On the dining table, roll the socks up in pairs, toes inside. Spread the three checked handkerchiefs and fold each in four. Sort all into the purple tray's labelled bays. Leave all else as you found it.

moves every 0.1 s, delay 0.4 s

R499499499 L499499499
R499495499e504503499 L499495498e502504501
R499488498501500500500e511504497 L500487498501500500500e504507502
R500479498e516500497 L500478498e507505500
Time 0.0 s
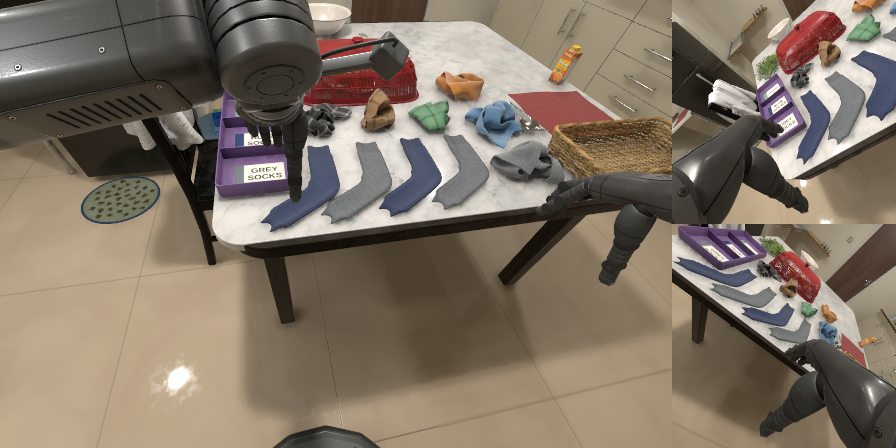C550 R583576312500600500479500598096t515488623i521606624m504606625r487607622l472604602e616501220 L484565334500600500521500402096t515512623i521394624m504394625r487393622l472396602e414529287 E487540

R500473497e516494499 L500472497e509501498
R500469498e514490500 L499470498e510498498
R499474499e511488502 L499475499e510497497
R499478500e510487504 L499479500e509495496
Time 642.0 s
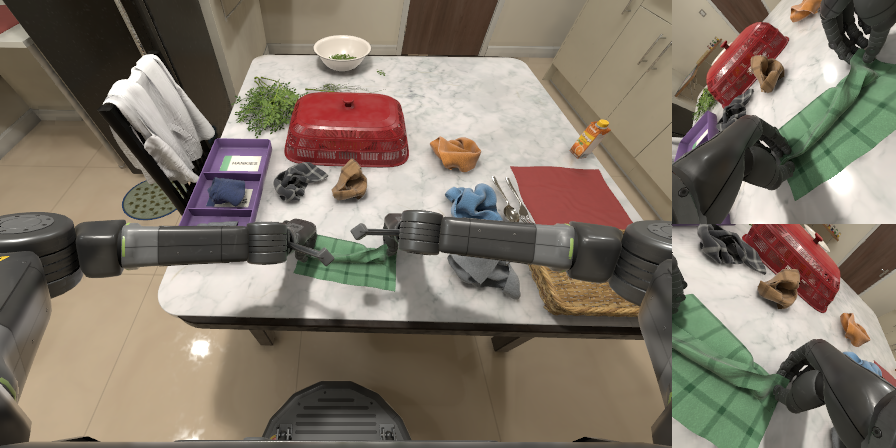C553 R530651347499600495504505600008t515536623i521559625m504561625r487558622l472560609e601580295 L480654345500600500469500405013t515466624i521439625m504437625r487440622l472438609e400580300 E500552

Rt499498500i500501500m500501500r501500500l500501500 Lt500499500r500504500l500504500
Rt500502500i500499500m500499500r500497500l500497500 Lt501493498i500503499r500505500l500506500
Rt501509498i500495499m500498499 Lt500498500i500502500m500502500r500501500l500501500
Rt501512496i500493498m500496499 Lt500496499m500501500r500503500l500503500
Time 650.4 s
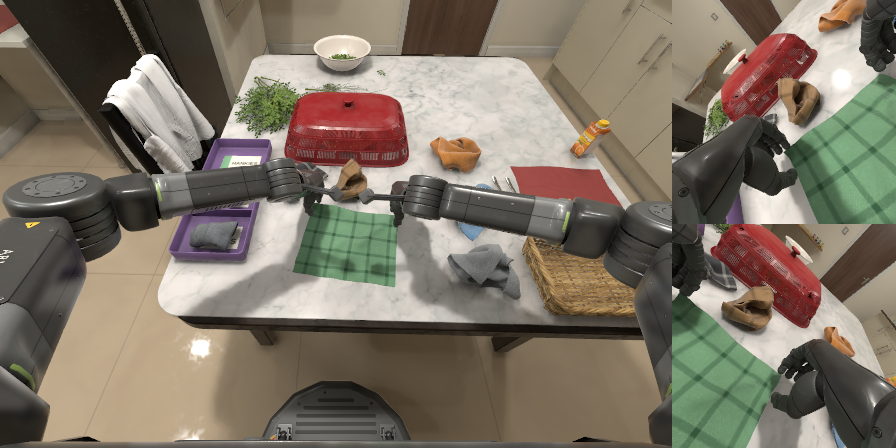C553 R535644365500600503508497600029t514525624i521569626m504569625r487570622l473572610e599575298 L483644374501600503473503404030t515476624i521431625m504431625r487430622l472428609e411572308 E500552

hold
R500499499
hold
hold
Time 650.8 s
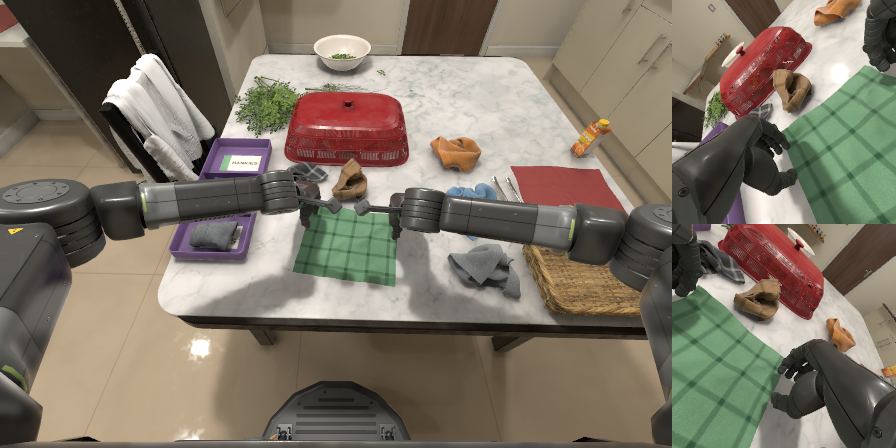C553 R533645357500600500510500600029t514525624i521569626m504569625r487570622l473572610e600575298 L482645366500600501474501403030t515476624i521431625m504431625r487430622l472428609e408573307 E500552

hold
hold
R499499499
hold
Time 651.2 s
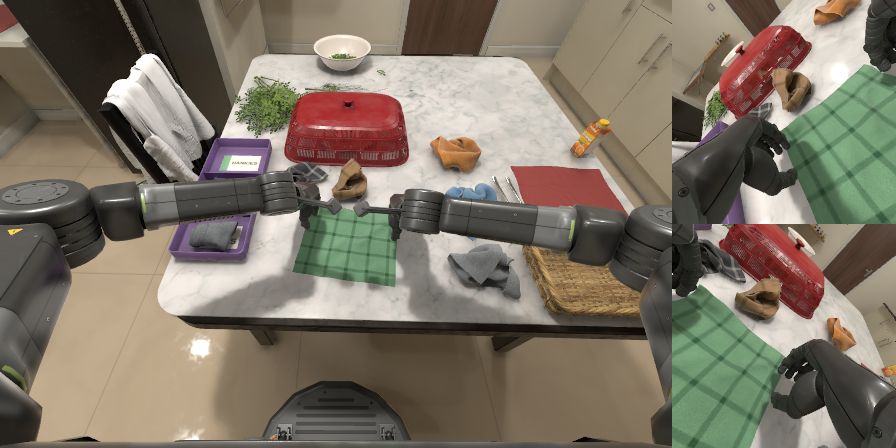C553 R533645357500600500510500600029t514525624i521569626m504569625r487570622l473572610e600575297 L482645366500600500474500403030t515476624i521431625m504431625r487430622l472428609e408573307 E500552

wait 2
R499504499 L500503499
R499508499501500500500 L500508498
R499511499 L500511498
R499510499 L501511498501499499500
R499511499501500500500 L501510498
R499511499 L501510498
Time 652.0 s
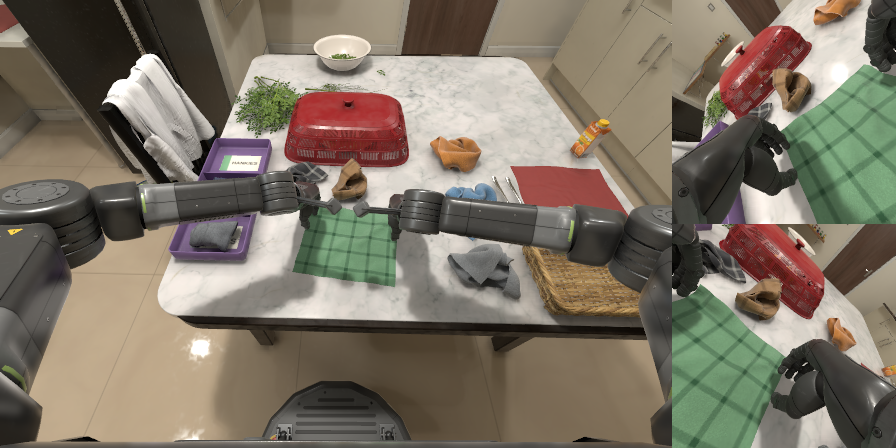C553 R533645357500600500510500600029t514525624i521569626m504569625r487570622l473572610e599576298 L482645366500600500474500403030t515476624i521431625m504431625r487430622l472428609e408573307 E500552

R499510499 L500510498501499500500e504504500
R499509499501499500500 L500510498
R500506499
R500502499
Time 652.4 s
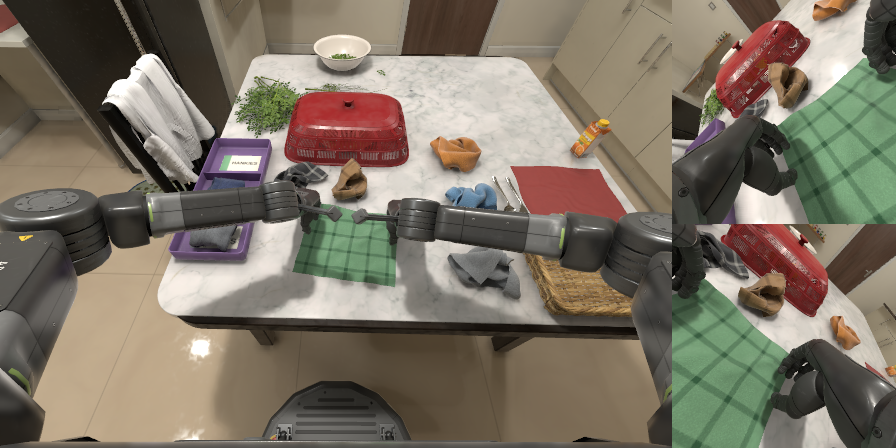C553 R533650357500600501510499600029t514525624i521569626m504569625r487570622l473572610e598579297 L482650365501600501475501403030t515476624i521431625m504431625r487430622l472428609e409577306 E500552

L500499499
hold
Rt501499500
Rt501501500i500498500m500498500r500498500l500498500 L500500499t501497500i500501500r500504500l500504500
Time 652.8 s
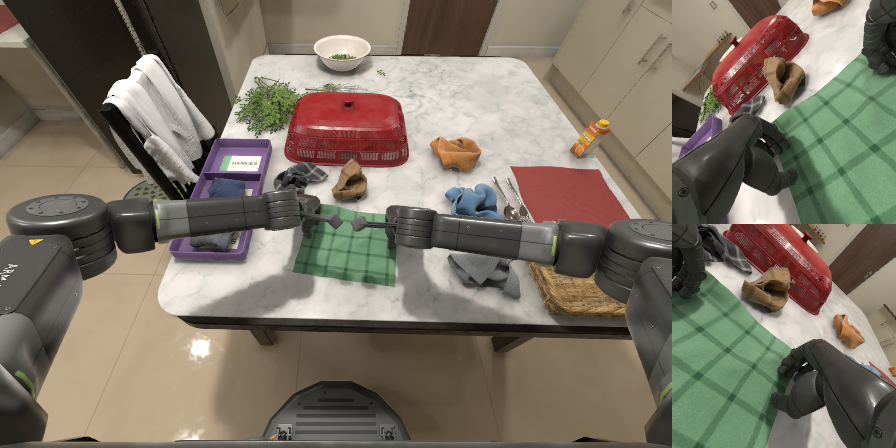C553 R533655357500600502509498600029t514525624i521569626m504569625r487570622l473572610e597581297 L482654365501600502476502403030t515476624i521431625m504431625r487430622l472428609e410578306 E500552

R499500499t501502500 L500501499t501490498i500504499m500502499r500505500l500505500
R499501499m499500500r500498500 L500502499t502484496i500507498m500504499
R500501499t500507499i500497499m500499500r500494500l500494500 Lt501484496i500507498m500505499l500503500
Ri500496499r500494500 L499501500t501492498r500502500
Rt501504499i500498499 L499502500t500499500i500501500r500502500l500502500
Rt500501500i500499500m500499500r500497500l500497500 Lt500504502i500499501m500500501r500503500l500503500
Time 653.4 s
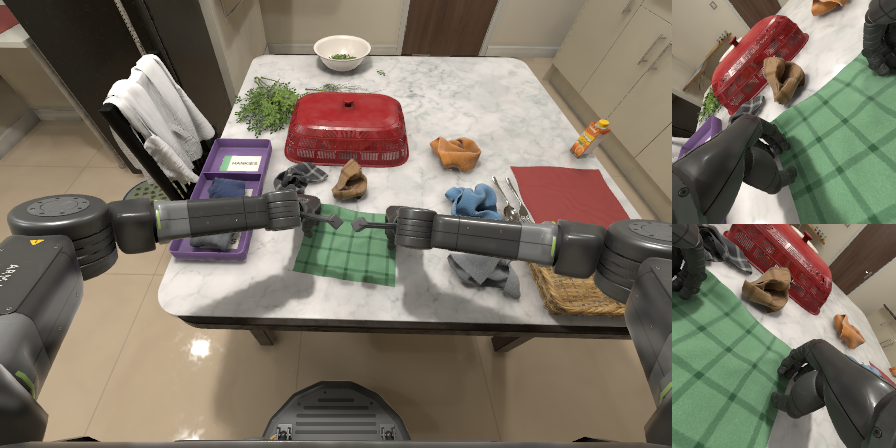C553 R532655357500600502509498600027t515526624i521567626m504568625r487568622l473570610e597581297 L482655365501600502476502403022t515470623i521433625m504432625r487434622l472432610e410579306 E500552

R500501499t500499500 Lt499506502
Ri500501501 Lt499506502i500497501
L499502498i500497501r500502500l500501500
Rt500501500i500499500m500499500 Lt499505501i500498501r500501500
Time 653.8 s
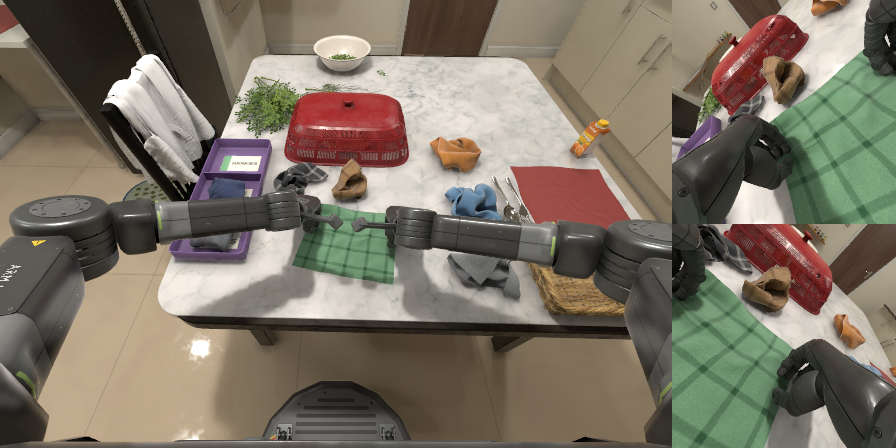C553 R532655357500600502509498600019t515531624i521564625m504567625r487562622l472564610e597581297 L482655366501600502476502403008t516461621i521439623m504436623r487437622l472435610e410579306 E500552

R500502499 Lt499506502i500498501r500498500l500498500
Rt501505499i500497499m500498499 Li500496501m500498501
R500501499t501511497i500494498m500497499r500499500l500499500 Lt500500501i500498501m500499501r500500499l501500500
Rt501512497i500494498m500497499 Lt501495499i500502500m500501500r500501500
Lt501492498i500504499m500502500r500502500l500502500
R500501499t500502500m500499500r500499500l500499500 L499502499t501494499l500502500
Rt500498501i500500501 Lt500499500i500501500r500502500
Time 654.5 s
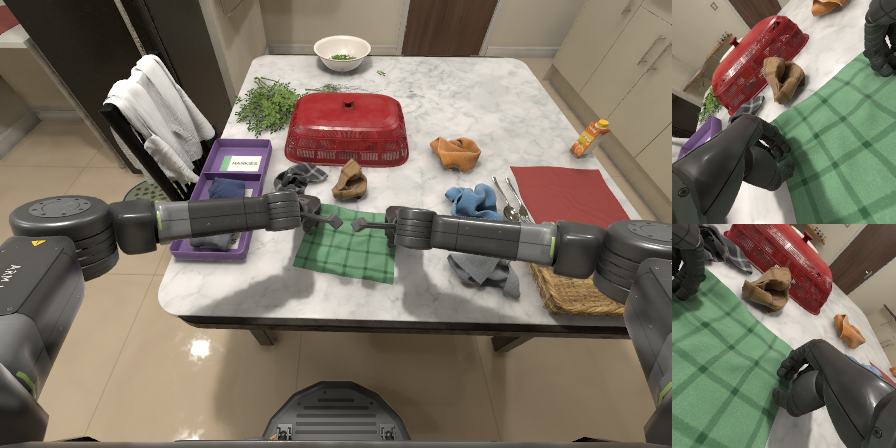C553 R532655357500600502509498600017t515532623i521563625m504565625r487561622l472563610e597581297 L482655366501600502476502403013t515465623i521437624m504436624r487438622l472436610e410579306 E500552

Rt500496502i500501501m500500501r500498500l500498500 Lt499503501i500499501
Rt500495502i500502501 L499502498t499505501i500498501l500501500
Rt500499500i500500501m500499500 Lt500501500i500500501m500501500r500501500
Ri500499500m500499500r500499500l500499500 Lt500499500
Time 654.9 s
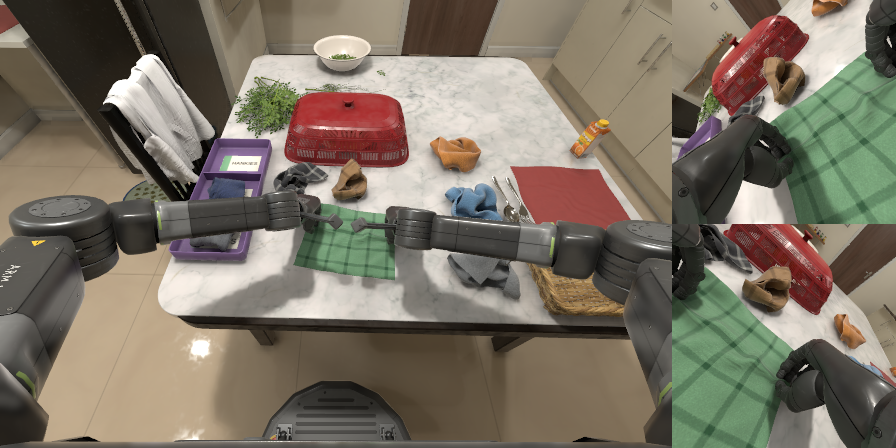C553 R532655357500600502509498600003t516542621i521558623m504562624r487560622l472562610e597582297 L482655366501600502476502403005t516459622i521439624m504437624r487439622l473437610e410579306 E500552

Rt500505499i500497499m500498500 Lt501493498i500503499m500502500
Rt501510496i500494498m500496499 L499503498t501486495i500507498m500504499l500501500
Rt502518493i499490497m500495499r500499500 Lt502479490i500511496m500507498r500501500
Rt502519491i499489496m500494498l500499500 Lt502481491i499510496l500501500
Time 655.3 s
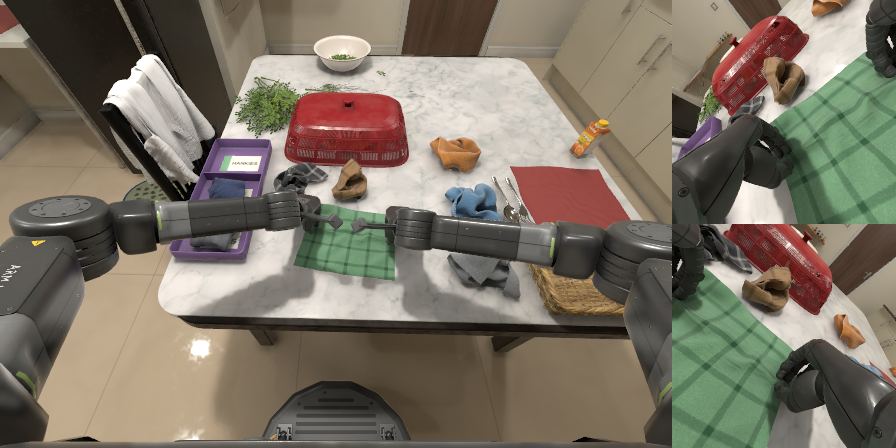C553 R532655357500600502509498600006t516539622i521558624m504562624r487558622l472560610e597582297 L482655366501600502476503403007t516461622i521440625m504438624r487441622l473439610e410579306 E500552

Rt503520490i499487495m500495498r500498500l500498500 Lt502480490i499511496m500505499r500501500l500501500
R500502499t503520490i500486495m500495499r500498500l500498500 Lt502479490i499512496r500502500l500502500
Rt503520490r500498500l500498500 Li500513496
R500501499i499485495 L499502498t503479489i500514495m501504498r500502500l500502500
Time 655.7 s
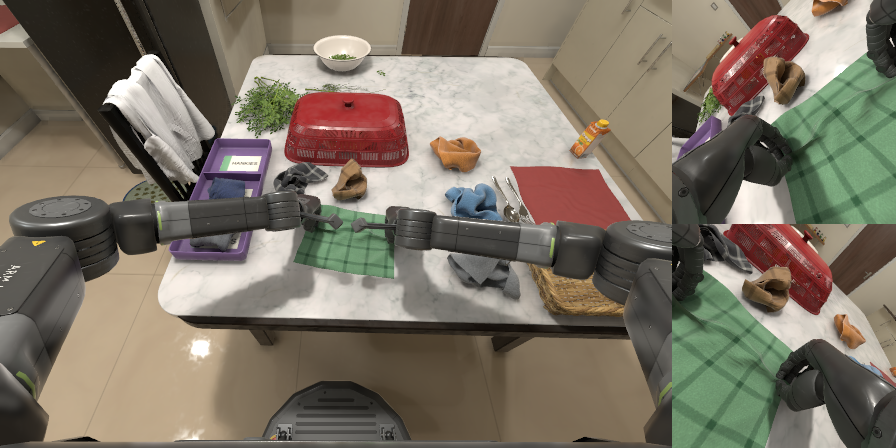C553 R532655357500600502509498600000t515544621i520557624m504557623r487557622l472559610e597582297 L482655366501600502476502403000t516456621i521442623m504444623r487442622l473440609e410579306 E500552

Rt503521490i498485494m501495498r500498500l501498500 Lt503479489i499515495r500502500l500502500
hold
Rt504522489i499484493m501495498r500498500l500498500 Lm500504499
Rm500494498 Lt503478489
hold
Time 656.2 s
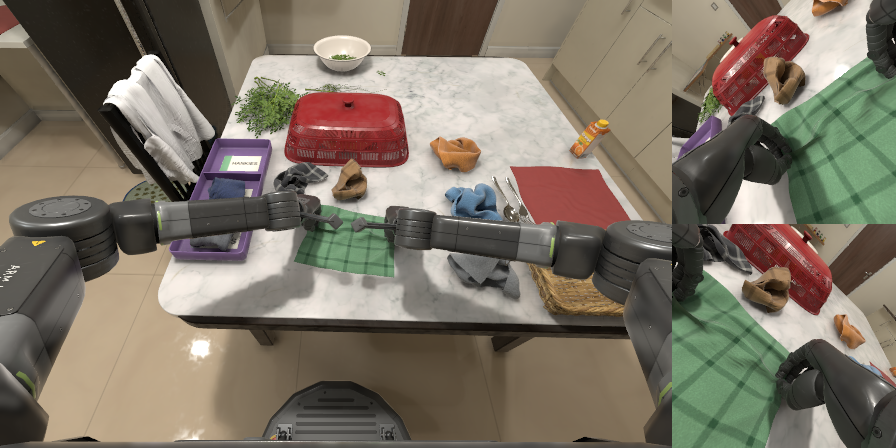C553 R532655357500600502509498600000t515545621i521556625m504555623r487554622l472556610e597582297 L482655366501600502476502403000t516454621i522441624m504445623r487444622l472442610e410579306 E500552

Li500515494m500504498r500501500l500501500
Lt503477488i500516494m500505498
R500500498 L499501498
R500496498499501500500t503522489 L499497498499500501500
R500491498r500499500 L499492497498500501500
R499487498499500500500i498483493l500499500 L499488498r500501500l500501500
R499485498499500500500m501494497 L500485497
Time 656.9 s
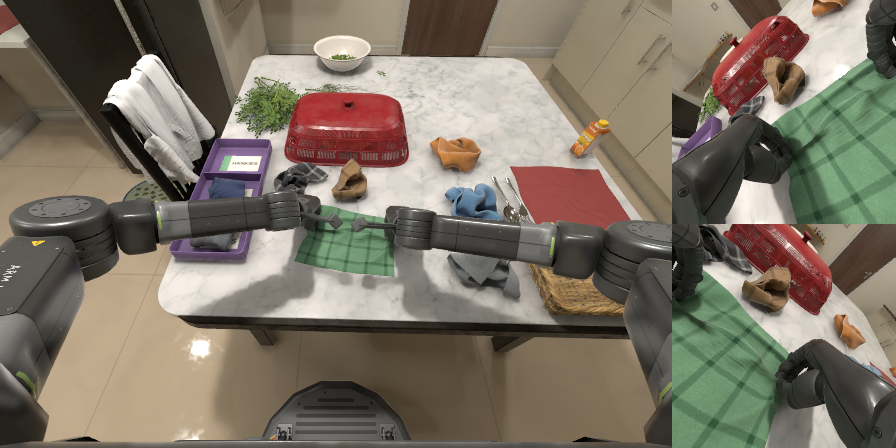C553 R532655357500600502509498600000t515545621i522556625m504555624r487552622l472554610e597582297 L482655366501600502476503403000t516454622i521442624m504446623r487446622l472444609e410579306 E500552

R500484497t503522488 L500484497499500501500
R500483496 L500483496
R500482496499500500500 L500482496499499500500
R500481495 L500481495
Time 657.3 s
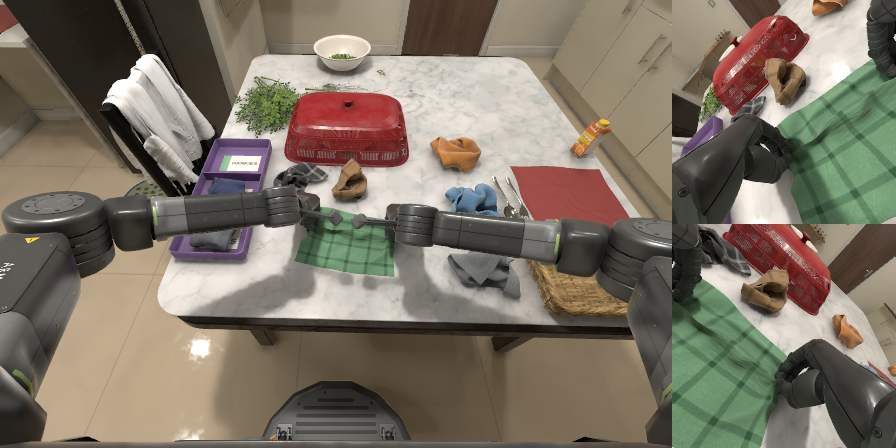C553 R532651356500600500510500600000t515546621i522556625m504555624r487551622l472553610e598580297 L482651364500600500476500403000t516453621i522442625m504446623r487447622l472445609e409577306 E500552

R500479494e506488501 L499479493500499500500
R500478493500499500500 L499478491500499500500e494487501
R500477492 L500477490500499500500
R500477490500499500500 L500476489
